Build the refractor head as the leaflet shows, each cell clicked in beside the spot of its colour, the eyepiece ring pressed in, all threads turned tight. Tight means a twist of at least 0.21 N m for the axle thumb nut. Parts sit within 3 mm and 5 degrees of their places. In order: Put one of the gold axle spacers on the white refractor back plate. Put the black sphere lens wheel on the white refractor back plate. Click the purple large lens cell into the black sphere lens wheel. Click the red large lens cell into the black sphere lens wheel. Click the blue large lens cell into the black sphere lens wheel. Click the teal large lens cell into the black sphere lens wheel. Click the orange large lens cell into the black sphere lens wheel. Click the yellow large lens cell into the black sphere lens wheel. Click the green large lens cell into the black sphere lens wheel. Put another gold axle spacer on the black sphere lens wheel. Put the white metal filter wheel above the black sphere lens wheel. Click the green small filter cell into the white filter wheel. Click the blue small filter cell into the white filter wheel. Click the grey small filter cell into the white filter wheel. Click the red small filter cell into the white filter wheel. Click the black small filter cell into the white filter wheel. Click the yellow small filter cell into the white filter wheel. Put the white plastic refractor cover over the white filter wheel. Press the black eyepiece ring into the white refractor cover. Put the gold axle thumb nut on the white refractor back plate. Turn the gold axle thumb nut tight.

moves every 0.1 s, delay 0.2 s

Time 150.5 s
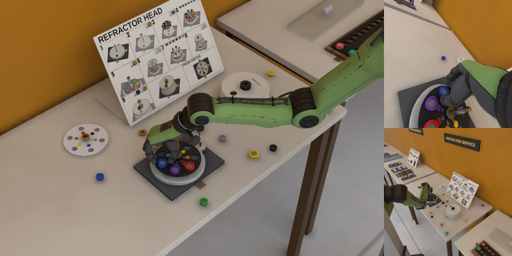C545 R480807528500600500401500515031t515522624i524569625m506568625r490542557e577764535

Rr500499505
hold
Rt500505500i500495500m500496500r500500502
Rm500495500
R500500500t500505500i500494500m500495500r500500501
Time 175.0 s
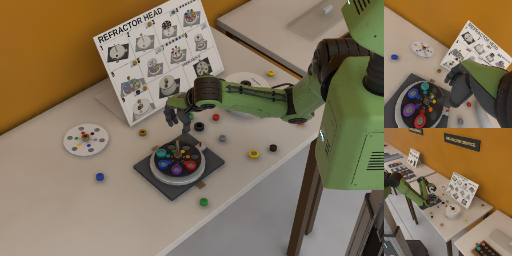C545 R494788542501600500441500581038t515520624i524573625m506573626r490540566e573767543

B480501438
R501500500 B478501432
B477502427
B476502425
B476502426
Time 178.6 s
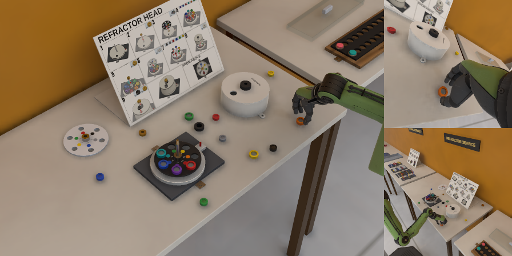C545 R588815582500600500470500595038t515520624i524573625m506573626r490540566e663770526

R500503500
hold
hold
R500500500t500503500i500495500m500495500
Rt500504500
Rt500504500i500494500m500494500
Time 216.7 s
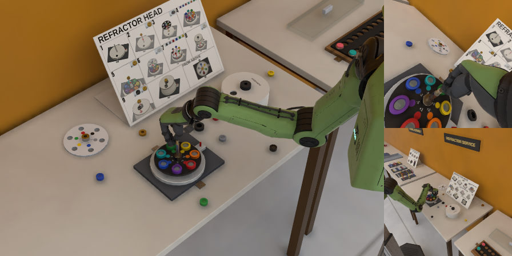C545 R487808546500600500418500557000t515544623i524549625m506550625r490543556e580772525

hold
R501503501
R501504501
R502505501
hold
R503504501
R504504501
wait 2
R502504501
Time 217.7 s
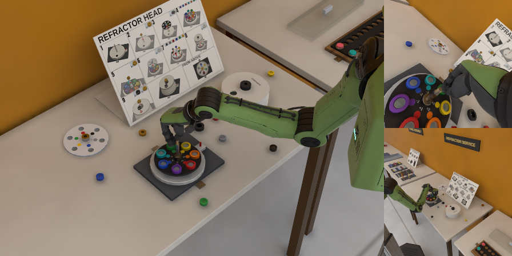C545 R488808546499600500418499557000t515545623i524549625m506550625r490543556e581772525

hold
hold
R502494501500501499500t502510496i498495498m499494497r500500501
R502484501500502499500t501498499i499504500m500504499r500498504
R500470500500503500500t500485501i500515501m500515500r500497507
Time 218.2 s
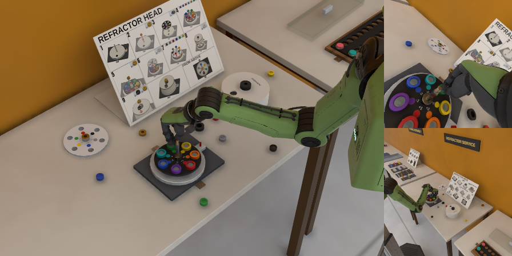C545 R488808546499600500418499557000t515545623i524549625m506550625r490543556e581772526

R499463499500504500500t500480502i500520502r500499506
R500468500500503500500t500483502i500515501m500514501r500499506
R500477500500502500500r500500504
R500488500
hold
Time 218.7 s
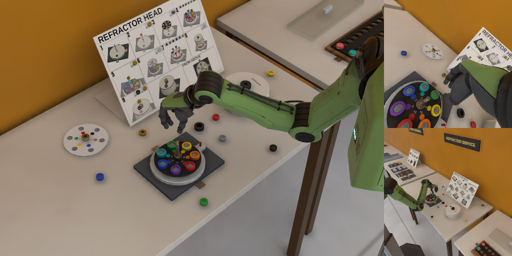C545 R489792547500600500421499562027t515526625i524568626m506567625r490540564e578770528

hold
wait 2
Rt500496501i499506501m500496498
Rt499486502i497517502m499483486
Rt500473500i497528500m499477470
Rt500470498i493528497m500481460
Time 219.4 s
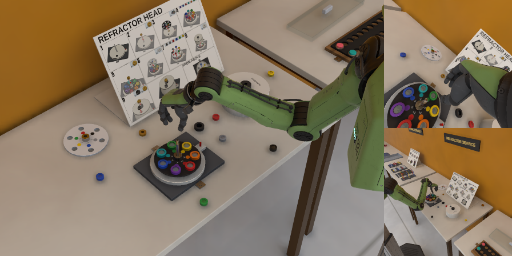C545 R488790547500600500422500562033t515522625i523573627m506566624r490540566e577769528

Rt501478497i494519496m501492466
Rm501497484
Rt500496499m500499494
Rm500500496
Rm500501497
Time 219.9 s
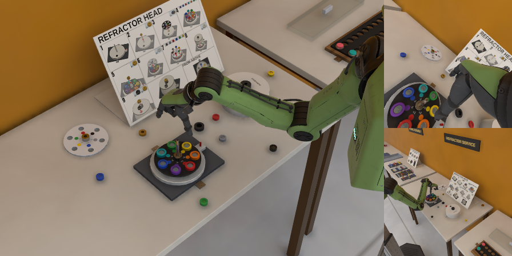C545 R488790547500600500422500562070t515489623i516605624m506543578r490540566e577769528

hold
R500501501500501500500t500504501i499496501
R497503503499503500500t500511501i499488501
R494505506497505501500t500512501i500488501
R490508510496509503500t500512499i500491498
R488511513495511504500t500510493i500491489
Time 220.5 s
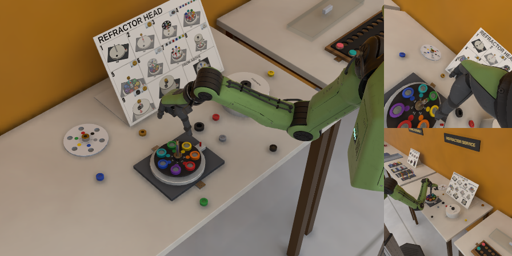C545 R488791547500600499423500564063t515493624i515598626m506544575r490540566e576769528

R486512515494512504500t500512486i501488482
R485513516494513505500t500511484i501490485
R485515517494514506500t501512489i501490493
R485515518494513506500t500502497i499500500
R484515519494513507500t500505498i500497499m500500498r500500499
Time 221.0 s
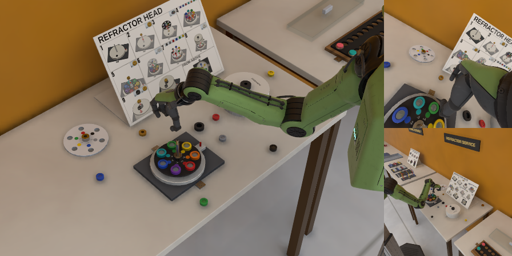C545 R481797554492599490437503578033t516513612i516578609m506544575r490540566e572767530

R483516520494513508500t500504499i500497499m500500499r501500500
R482519521495512508500t500503498i501495498
R482521521495510508500t501505498i501493498m500500498r500500498
R484521518t500498500i500499500m500500501r499500500
R488518513t500502500i500497500m500500499r499500499
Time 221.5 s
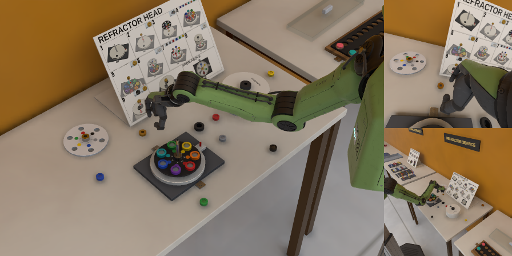C545 R471806563476595482457506590021t516521607i517572607m506544573r491540566e565762531

R494513507500499501500t500500501i499503501m500500502r500500502
R499508503
hold
R501500501i500501500
hold
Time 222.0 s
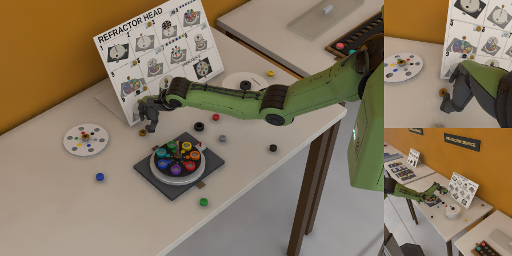C545 R465815569471594481461507592019t516523606i517570607m506544574r490540566e558758531

hold
hold
R500500499
R500502499500499500500
R499504499
R498505499500499500500
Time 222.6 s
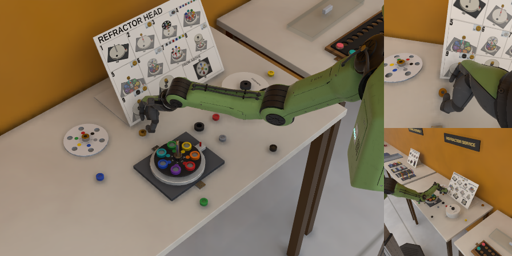C545 R465815569471594481461507592020t516523607i517572607m506544574r490540566e559758531

R497504499500499500500
R498505498500499500500
R498505498500499500500
R499505499500499500500
R499504500500499500500
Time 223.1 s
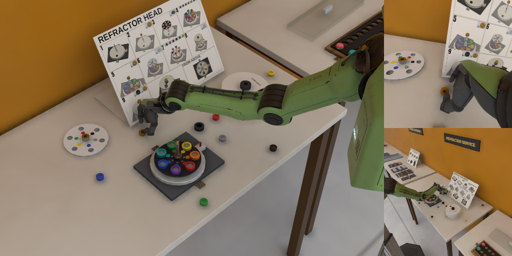C545 R464818568471594480459507591020t516523607i517572607m506544574r490540566e557757531

R499505500
R499504499500499500500
R500505499
R500505500500499500500
R500505500
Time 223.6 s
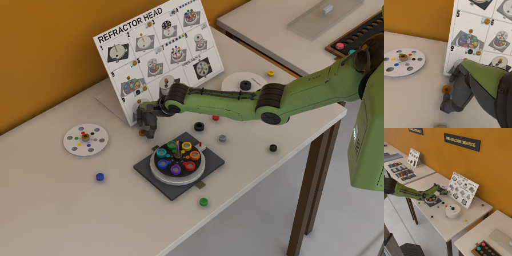C545 R463821568472594480457507590020t516523607i517572607m506544574r490540566e555756530

R500505500
R500505500
R500504500500499500500
R500503500
hold
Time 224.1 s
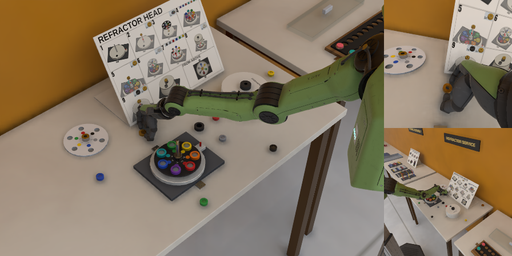C545 R463823568472594479456507590020t516523607i517571607m506544574r490540566e554755530

hold
Rt501504500i500497501
Rt501505500i500496501
hold
Ri500496501
Rt500502500i500496501
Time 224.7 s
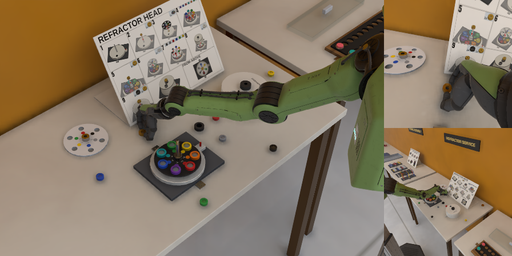C545 R463824568472594480456506590015t517526607i517568607m506544574r490540566e554755530

Ri500496501
Rt500502500i500495500
Rt500503500i500495500
Rt500499499i500499499
Rt500501498i500498499m500500499r500500499
Rt501504498i501496498m500500497r500500497
Rt501506498i501495498
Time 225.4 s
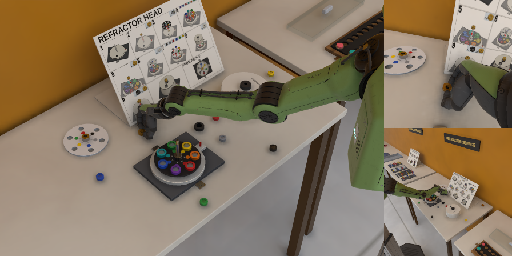C545 R463823568472594480456506590009t517529607i518563608m506544574r490540566e553755530

R501501499t501506498i501494498m500500497r500500497
R501493499500501500500m500500497r500500497
R500482499500502500500m500500497
R499468500500503500500t500503499i501495499m500500497r500500497
R500459499500504500500t500502499i501497499m500500497
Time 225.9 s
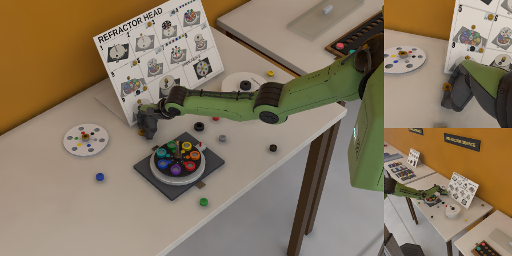C545 R463823568472594480456506590009t518530606i518563608m506544570r490541562e555756530

R501453498500504500500m500500497r500501498
R502452496500504500500t500503499i500496498
R507455490500503500500i500495498m500501498r500501498
R514461481t500504498m500501498r500501498
R522474471500499499500t500505498i501494497
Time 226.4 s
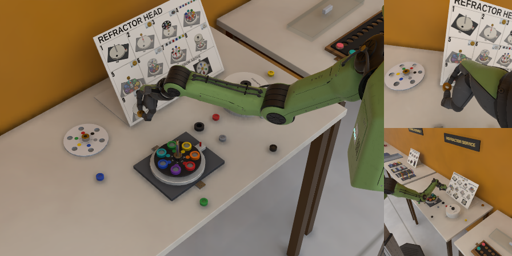C545 R464801568470594482463506593009t518530606i518563608m506544566r490541559e559758533

R528486464500497499500i501493497m500500499r500501499
R530496460499495499500m500500499r500501499
R530500459499493500500
R530502459500491500500
R529504461500490499500
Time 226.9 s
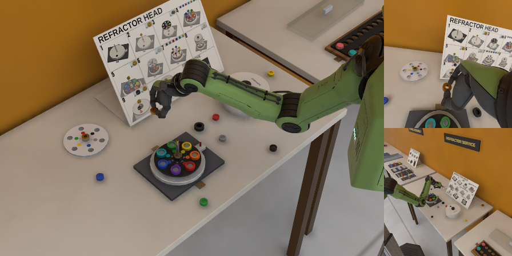C545 R477788553471594481460506592009t517530607i518563608m506545563r490543557e571766531

R523508468499492499500
R516510477499494500500
R508510486499496500500i501494497
R502508494t501502499i501496498
R500505498500499499500t500502499i500497498m500500502r500499501
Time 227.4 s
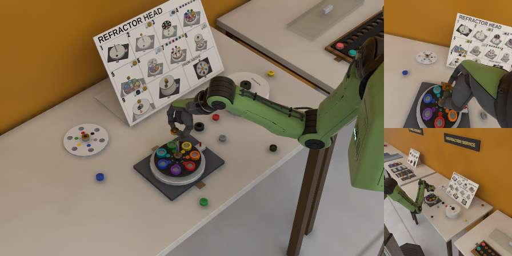C545 R490790536474594477449506586009t517530607i518563608m506545563r490543556e585774524

Ri501497498r500499502
Rm500499503
Rr500499502
hold
hold
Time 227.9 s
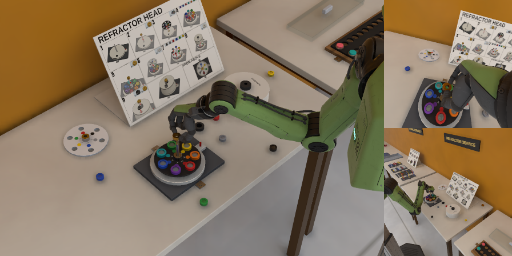C545 R491793534475594476446507584009t517530607i518563608m506544565r490542558e586774523

R500502500500500501500
R501504500
R502505500
R501505500
R501506500500499501500
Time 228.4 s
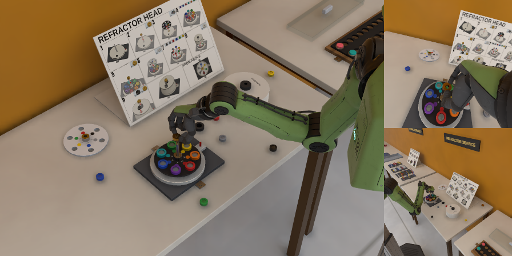C545 R491793534474594476446506584009t517530607i518563608m506544566r490541559e587774523

R500506500
R500505500
R500505500
R500505499
R500505499500499501500
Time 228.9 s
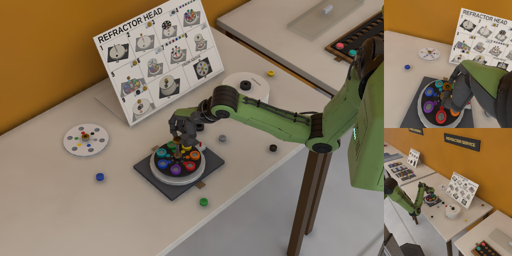C545 R492796534474594476445506583008t517530607i518563608m506544566r490541559e589775523

R500506500
R500506500
R501504500
R500502500
hold
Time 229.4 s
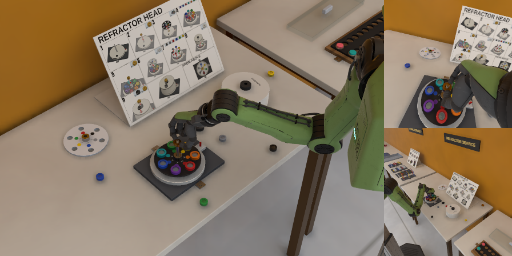C545 R492799534473593476444505583009t517530607i518563607m506544566r490541559e590775522

hold
hold
R500504500500499500500
R500509500
R500515500500499500500
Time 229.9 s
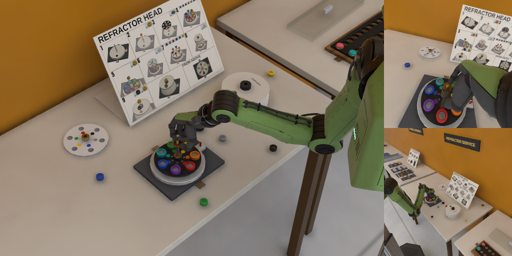C545 R492800534473593476444505583009t517530607i518563607m506544566r490541559e590775522

R500517500500498500500
R500516500
R500513500500499500500
R500510500
R500506500
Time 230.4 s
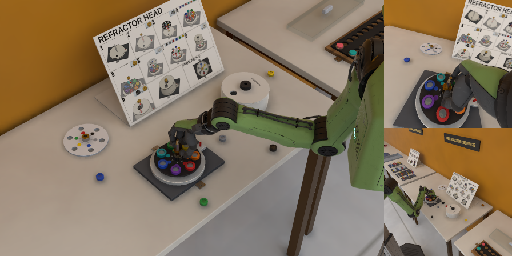C545 R492807534474593475442505581009t517530607i518563607m506544566r490541559e592776521

hold
R500501500
hold
hold
Rt501501499i500498499
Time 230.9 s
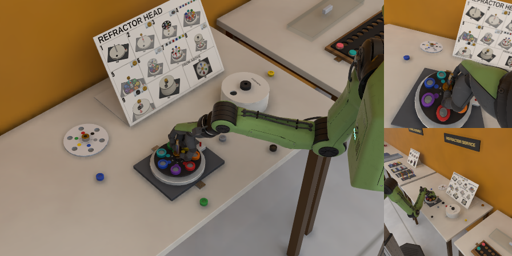C545 R492810534474593475442505581009t517530607i518563608m506544566r490541559e593776521

Rt500501500i500499500
Rt500499500i500501500
Rt499497500i500502500
Rt500496501i500504500
Rt500495501i500504500
Rt499496500i499505500m500500504r500499503
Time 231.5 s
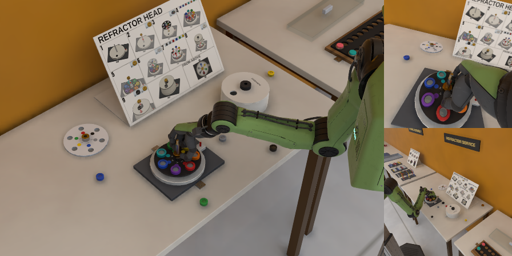C545 R492810534474593475442505581011t517529607i518565608m506544566r490541559e593776521

Rt500497499m500500506r500499505
Rm500500506r500499505
Rr500500504
R500498500m500500502
R500490500
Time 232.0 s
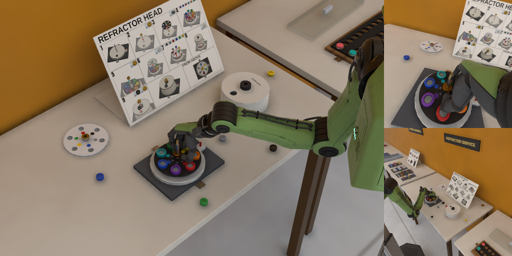C545 R492811534474593475442505581019t517523607i517570608m506544571r490540563e593776521

R500479499500501500500m500500501
R500467499500503500500
R501460500500504500500
R500465499500503500500
R500475499500502500500
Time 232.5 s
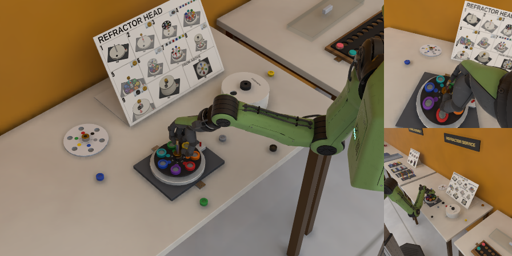C545 R492802534473593476444505582019t517523606i517571608m506544574r490540566e591776522

R500487500
R500496500
hold
hold
Rt500500501i500501502m500500501
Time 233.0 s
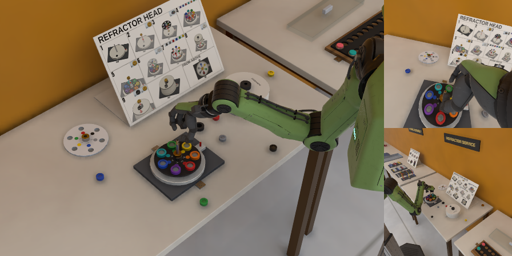C545 R492790534472593477447505584019t517523606i517571608m506544574r490540566e587774524

Rt501495509i500508511m499501512
Rt502483517i501521517m499513534
Rt500472516i503529513m499544547
Rt499472507i506524504m501557536
Rt497483500i505511499m501541515
Rt498492498i504504499m501524501
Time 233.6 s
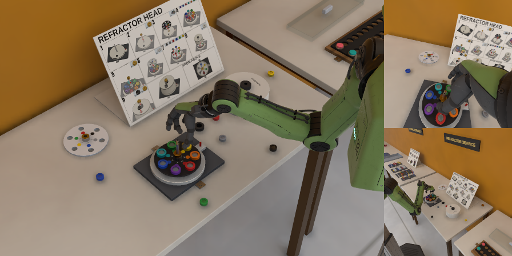C545 R492790534472593477446505584069t518500625i519599626m505570619r490540566e587774524

Rt498497499
hold
Rm500502500
R497497503501500498500t500508501i500488501m500491500
R492493509503499496500t500512501i500485501m500488500
